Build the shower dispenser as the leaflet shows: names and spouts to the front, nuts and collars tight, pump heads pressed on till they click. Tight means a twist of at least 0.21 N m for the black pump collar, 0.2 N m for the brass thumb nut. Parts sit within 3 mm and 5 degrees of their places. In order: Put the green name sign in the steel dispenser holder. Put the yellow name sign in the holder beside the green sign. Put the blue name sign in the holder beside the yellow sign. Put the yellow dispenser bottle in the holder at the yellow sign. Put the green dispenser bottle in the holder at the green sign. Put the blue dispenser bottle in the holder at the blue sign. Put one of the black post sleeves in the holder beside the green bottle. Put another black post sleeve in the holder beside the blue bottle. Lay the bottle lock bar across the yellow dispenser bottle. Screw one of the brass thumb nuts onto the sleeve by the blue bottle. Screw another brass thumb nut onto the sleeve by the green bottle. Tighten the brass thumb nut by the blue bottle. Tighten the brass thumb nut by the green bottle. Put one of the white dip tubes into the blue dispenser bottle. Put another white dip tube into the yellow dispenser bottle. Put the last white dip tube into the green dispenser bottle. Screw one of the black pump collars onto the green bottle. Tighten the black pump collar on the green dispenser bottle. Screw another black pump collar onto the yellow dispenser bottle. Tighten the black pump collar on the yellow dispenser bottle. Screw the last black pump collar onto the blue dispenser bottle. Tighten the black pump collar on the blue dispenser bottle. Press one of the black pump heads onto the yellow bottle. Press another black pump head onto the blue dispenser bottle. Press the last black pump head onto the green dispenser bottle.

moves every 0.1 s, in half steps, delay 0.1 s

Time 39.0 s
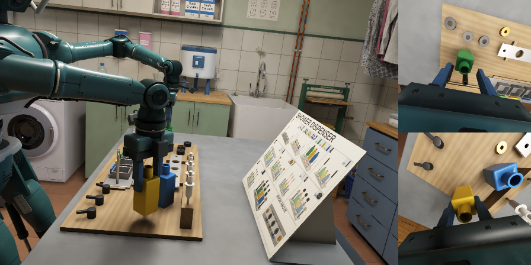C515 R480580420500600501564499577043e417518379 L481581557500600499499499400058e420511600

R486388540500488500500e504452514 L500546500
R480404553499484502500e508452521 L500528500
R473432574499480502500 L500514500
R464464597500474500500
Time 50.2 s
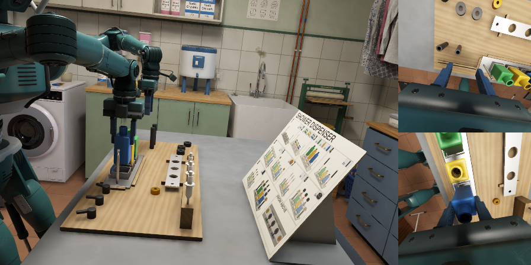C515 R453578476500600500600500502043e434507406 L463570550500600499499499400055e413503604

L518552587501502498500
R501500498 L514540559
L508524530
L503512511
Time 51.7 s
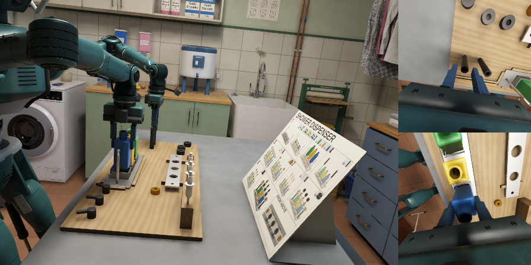C515 R453581476499600500600501502043e434508406 L466586567500600499497499400032e408512611

R498524499 L500522500
R500524500
R502522501 L500502500
R500518500
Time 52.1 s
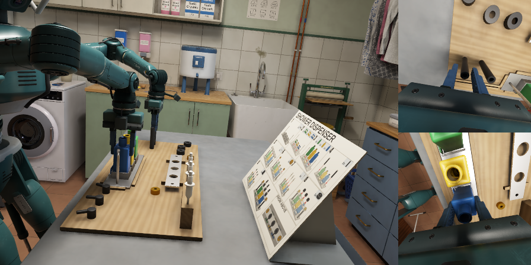C515 R453586476499600500600501502043e435511406 L467590567500600499497499400032e409514611

R500512500
hold
hold
hold
R500502500499500502511 L500500500500500500468
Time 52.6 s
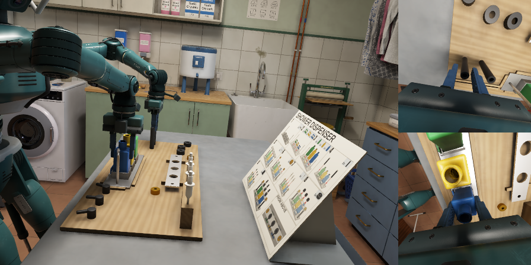C515 R453588476499600500600501502043e435512407 L467590567500600499497499400032e409514611

hold
R500502500500500500500
hold
hold
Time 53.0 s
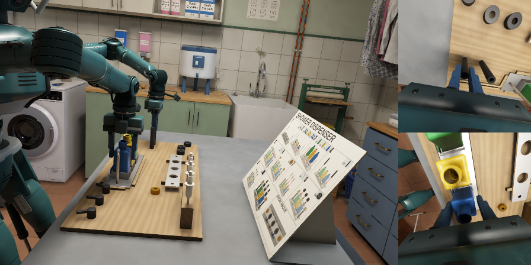C515 R453588476499600499600501502054e435513407 L467591567500600499497499400017e409514611

hold
L500496500
L500488500
L500472500
L499454497
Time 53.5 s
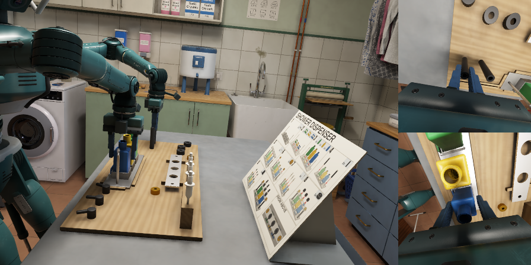C515 R453588476499600499600501502054e435513407 L467589567501600499497499400017e409514611

R500494500 L498434492e494472499
R500486500 L494420483e497464494
R500472500 L490408469
R500454500 L487398460502498501500
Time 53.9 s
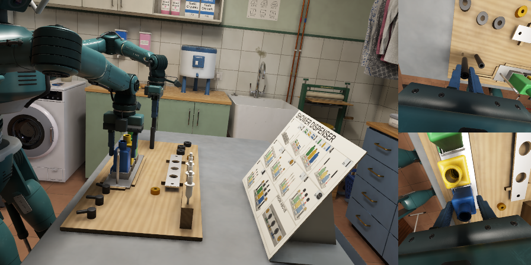C515 R453586476499600499600501502054e435512407 L466574564501600499498499400017e407508611

R501436498 L484400451
R500424496e487460495 L483412442499498502500
R507422488500490500500e482458487 L478432427499498502500
R518432469500474500500 L473458412500498500500
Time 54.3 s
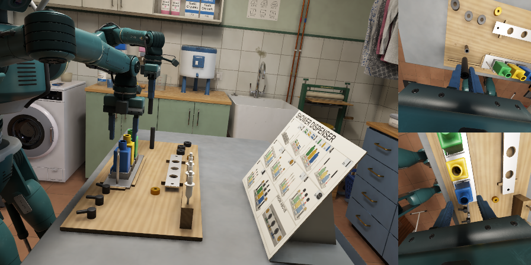C515 R453572476499600499600501503054e433505405 L462553553500600500499500400017e408500607

R533450440500456500500 L471484399500496500500e533468452
R545476415500438500500 L471506395e537472445
R554494400500424500500 L474526406500498500500e537484450
R557502394500420500500 L480544431500498500500e533500459
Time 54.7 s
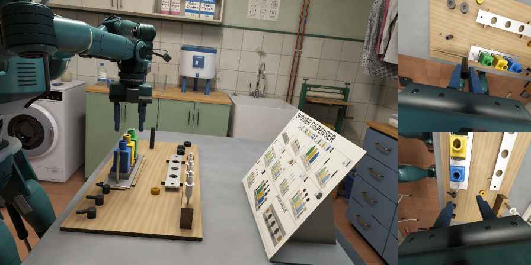C515 R461563461499600500592501540054e428503396 L456551531500600500501500400017e415493597

R559504395498418499500 L487546455e525506473
R557506394498418499500 L494536475
R556508396498420499500 L497520489
R554508400500424500500 L499508497
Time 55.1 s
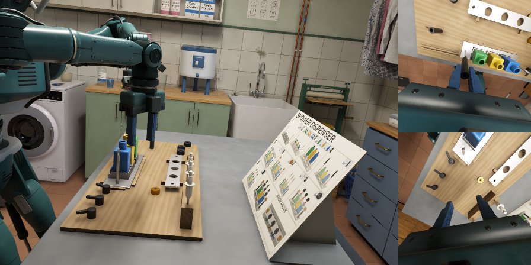C515 R473564438500600500553500585054e422509386 L453559523500600500502500400017e421493590

R545506420500438500500
R530504445498456499500
R517502471498474499500
R506502490
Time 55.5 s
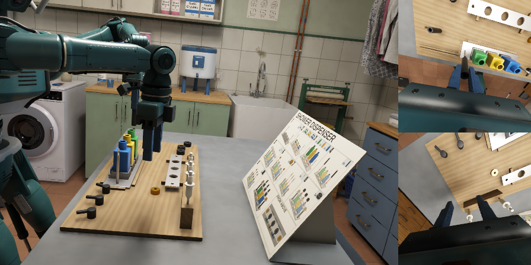C515 R482565423500600501515499599054e419512382 L453560522500600500502500400017e421493590

R501500498
hold
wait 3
R501500503500498500500
hold
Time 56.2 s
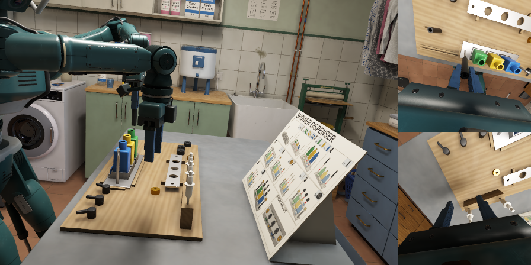C515 R482565422500600501513499599054e419512382 L453560523500600500502500400017e421493590

hold
hold
L500504500498498499500
L500508500
L500514500
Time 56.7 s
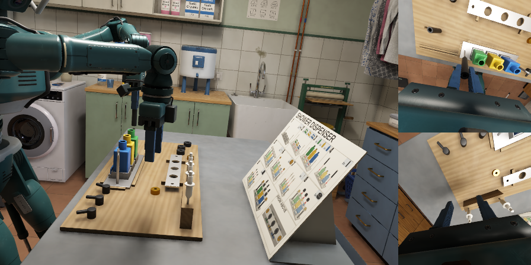C515 R482565423500600501512499599054e419512382 L453560523501600499503499400017e421494590

L501520498
L501538498
L500558500
L498574499
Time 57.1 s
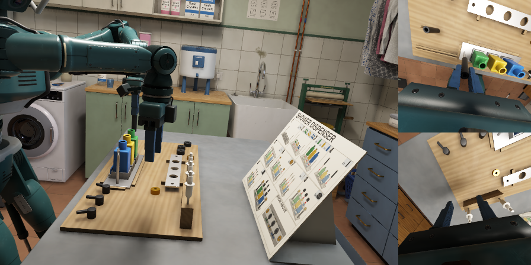C515 R482565423500600501512499599054e419512382 L453567522500600499503499400017e422496590

L500580500
L500578500
L501568498
L500546500e510514492
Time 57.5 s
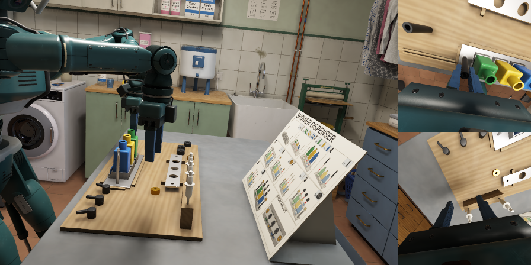C515 R482565423500600501512499599054e419512382 L453584522500600499503499400017e426503589

L500524500
L500508500
hold
hold
L500502500500500500515
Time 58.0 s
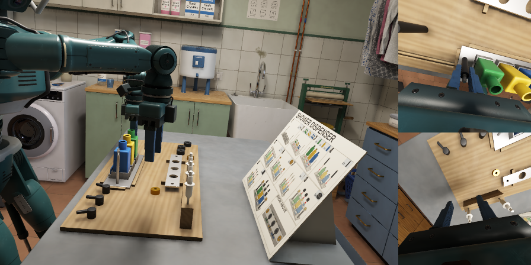C515 R482565423500600501512499599054e419512382 L453589522500600499503499400017e427506588

hold
L500500500
hold
hold
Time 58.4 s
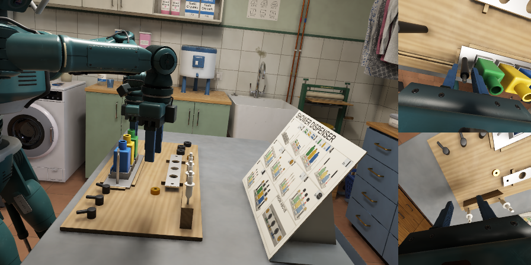C515 R482565423500600501512499599054e419512382 L453589522500600499503499400032e427506588

hold
L500494500
L500484500
L502464501
L501438503
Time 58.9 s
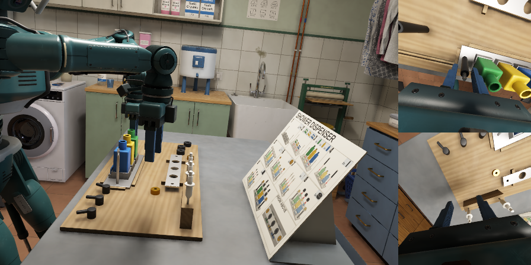C515 R482565423500600501512499599054e419512382 L453586522500600499503499400032e427505588

L506426517
L517432542
L531458569
L540494593500502500500
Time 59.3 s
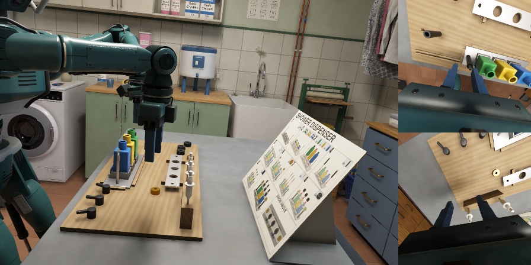C515 R482565423500600501512499599054e419512382 L456572529501600499503499400032e422500593

L543524601
L541542596500502500500e476528537
L532542572
L520532544
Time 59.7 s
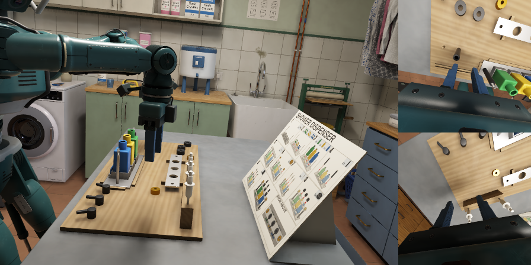C515 R482565423500600501512499599054e419512382 L465577549500600499501499400032e415505603

L508520521
hold
hold
hold
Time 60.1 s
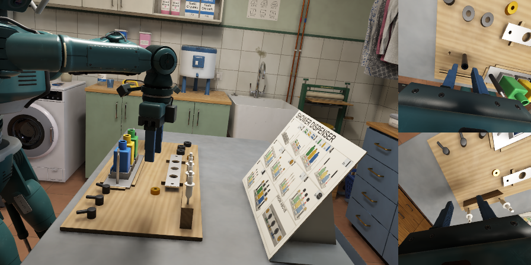C515 R482565423500600501512499599054e419512382 L467581553501600499501499400032e414507605

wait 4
L500510500
L500522500499502502500
L500536500
L500544500
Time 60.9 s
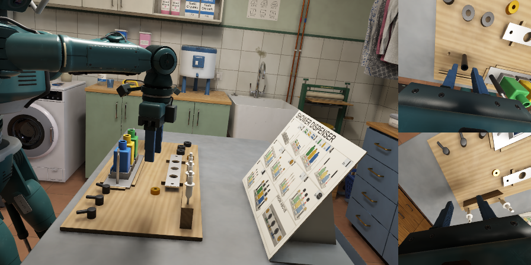C515 R482565423500600501512499599054e419512382 L467583553500600499501499400032e415508605

L500536500
L500522500
hold
L500502500
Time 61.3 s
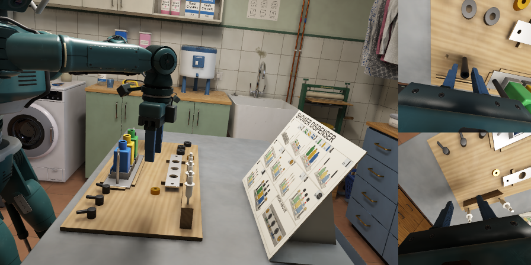C515 R482565423500600501512499599054e419512382 L467590553500600499500499400032e416511604

hold
hold
L500500500502500501468
hold
hold
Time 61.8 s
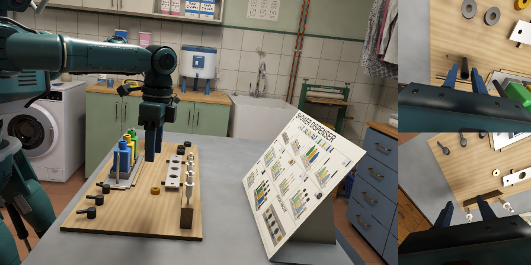C515 R482565423500600501512499599054e419512382 L467591553500600499500499400026e416512604

hold
hold
hold
L500496500
L500486500
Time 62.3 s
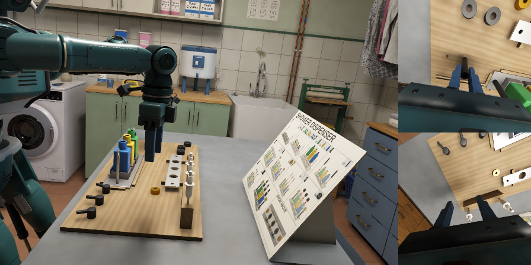C515 R482565423500600501512499599054e419512382 L467591553500600499500499400017e416511604

L498468499
L499450497
L499432490e491468499
L498416480500502500500e492460493
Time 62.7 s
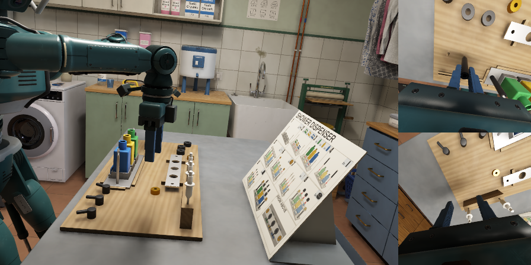C515 R482565423500600501512499599054e419512382 L467582553500600499501499400017e415509605

L496402467e497456485
L493396457e501454478
L492404442500502500500
L490430427500504500500
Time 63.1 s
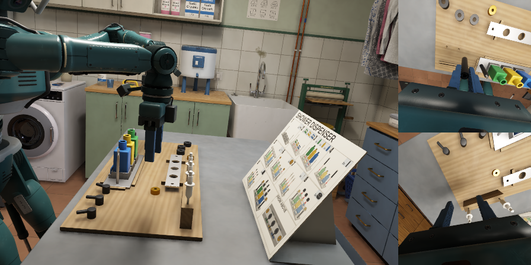C515 R482565423500600501512499599054e419513382 L465561545500600499499499400017e414500602

L489456408
L486480392500504500500
L485494380500506500500e543478419
L484500377500506500500e541480410
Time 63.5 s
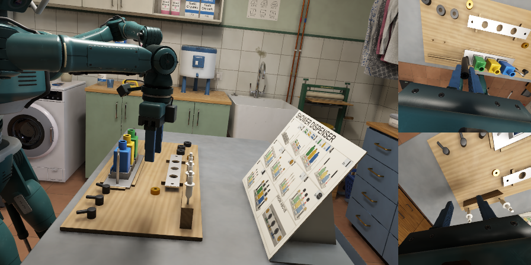C515 R482565423500600501512499599054e419513382 L462553524500600500496500400017e421493590

L483500379e536486407
L483502379497504501500e532492403
L483500379497506501500
L484500377500506500500
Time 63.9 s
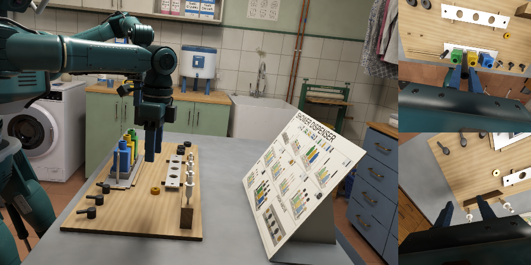C515 R482565423500600501512499599054e419513382 L459553497499600499493499400017e429490569

L485502380500504500500
L484502381498504499500
L485512399498504499500
L489526420498504499500
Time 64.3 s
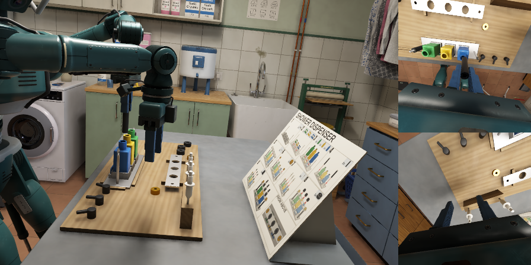C515 R482565423500600501512499599054e419513382 L455553471499600500489500401017e432491545

L494532450
L499528478
L500518496
L500508500
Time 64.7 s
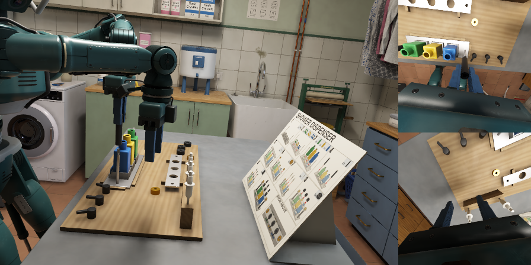C515 R482565423500600501512499599054e419513382 L453559462500600499488499401017e432495534

hold
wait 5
L502502501
L503506499
L501514498502500501500
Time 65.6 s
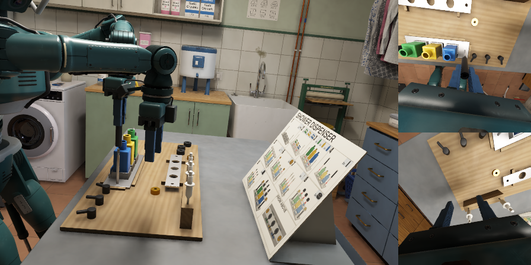C515 R482565423500600501512499599054e419513382 L453560462500600499488499401017e432495534

L501522498
L501540498
L500558500
L500574500
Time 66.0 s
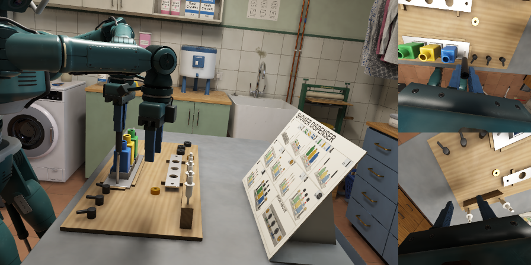C515 R482565423500600501512499599054e419513382 L454565461499600500488500401017e433498533

L500580500
L500578500
L500568500
L500546500
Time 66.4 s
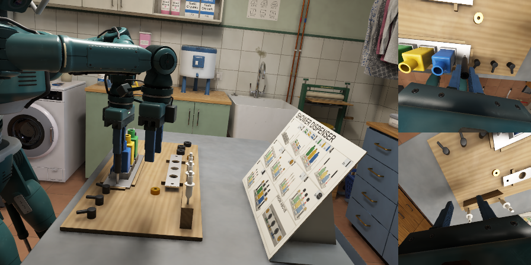C515 R482565423500600501512499599054e419513382 L454582461499600500488500401017e436506531

L500524500
L500508500
hold
hold
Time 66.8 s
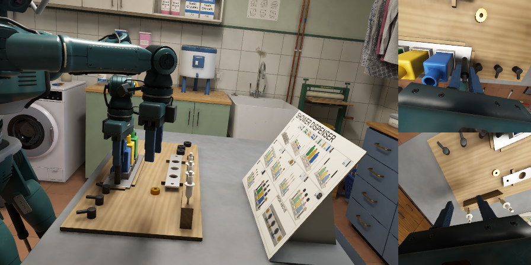C515 R482565423500600501512499599054e419513382 L454589461499600500488500401017e436510531

L500500500500500500512
hold
hold
hold
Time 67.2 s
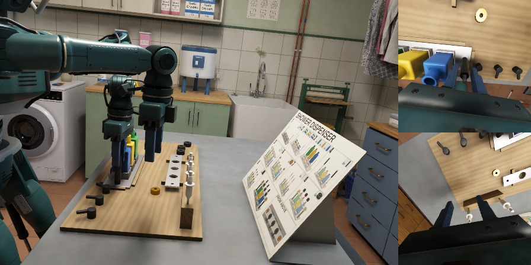C515 R482565423500600501512499599054e419513382 L454589461499600500488500401029e436510531

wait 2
L500494500
L500486500
L502464501500502500500
L502438501
L514428513500514500500
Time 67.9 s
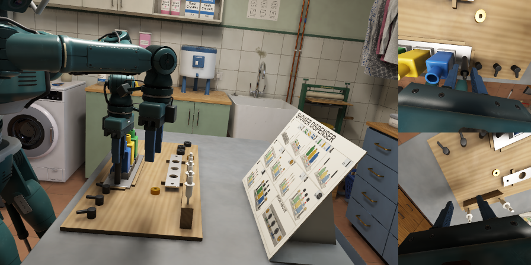C515 R482565423500600501512499599054e419513382 L454585461499600500487500401029e436508531

L532432528500534500500
L556454547500558500500
L577482566500580500500
L587512574500590500500e513526545
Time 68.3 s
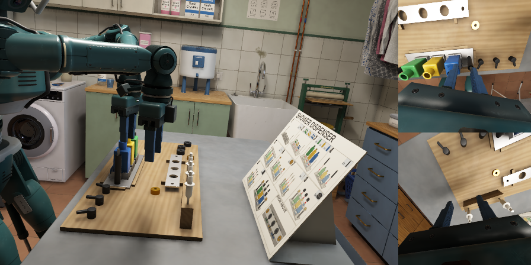C515 R482565423500600501512499599054e419513382 L461571467500600500463500407029e436503537

L585536573500590500500e513536538
L579560567500586500500
L573580561498578499500
L565586555498570499500
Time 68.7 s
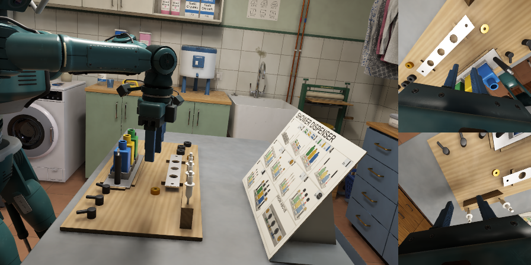C515 R482565423500600501512499599054e419512382 L479578483500600500414500449029e439511545

L559584550501564498500
L545568538501550498500
L529546522498530499500
L513524510498514499500
